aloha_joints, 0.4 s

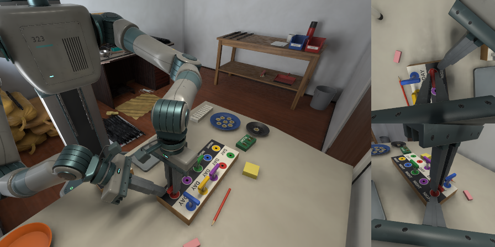R joints 29 14 -29 104 -138 72 -14, 674 6 832, 47 62 -63, 80 -60 0, 0. L joints 76 12 -77 70 -107 95 -27, 704 38 858, 0 0 -100, -99 -13 0, 11. Torso joints 680. Camera 964 -175 1343, -57 57 -59, 70 71 1
[1.326, 0.211, -1.337, 1.222, -1.860, 1.655, -0.472, 0.09, 0.513, 0.236, -0.511, 1.820, -2.415, 1.258, -0.239, 0.00, 0.680]

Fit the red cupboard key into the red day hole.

[1.348, 0.212, -1.327, 1.227, -1.844, 1.677, -0.468, 0.00, 0.513, 0.235, -0.516, 1.811, -2.418, 1.264, -0.240, 0.00, 0.680]
